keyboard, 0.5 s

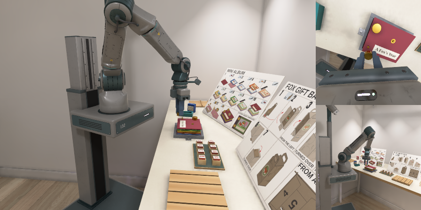R 103 290 958, 0 100 1, 34 1 -94, 23. Base. Camera 370, 0 26 97, 100 0 0

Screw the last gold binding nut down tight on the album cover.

> d5 f2 w1 x10
